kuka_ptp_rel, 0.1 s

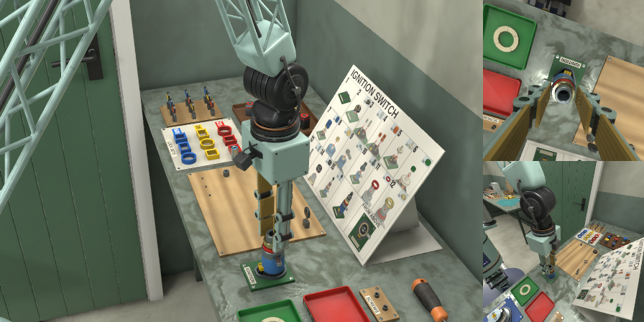R joints -25 36 123 0 21 -166, 597 269 105, 0 0 -100, -19 98 0, 46. Torso joints 162. Base. Camera 267 -676 938, 23 80 -55, 96 -28 -2

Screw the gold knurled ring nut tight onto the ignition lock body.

PTP_REL {A1 0.01, A2 0.01, A3 -0.01, A4 0.04, A5 -0.01, A6 -0.21}
GRIP(35.3)
